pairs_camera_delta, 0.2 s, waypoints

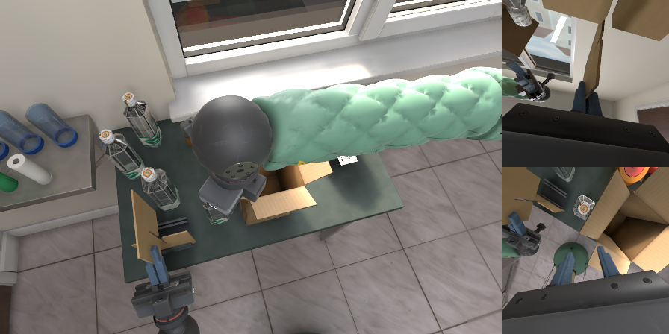R -27 51 498, -3 40 92, 50 -78 36, 44. L -191 167 542, -18 -94 -29, -97 22 -13, 2. Base. Camera 805, 3 -40 -91

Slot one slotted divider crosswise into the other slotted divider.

R: position x=+0 y=+0 z=+0 rotation rx=-0.1 ry=+0.5 rz=+0.6 | L: position x=+0 y=+9 z=+23 grip=-2 | base forward=+0 left=+0 turn_left=+0.0
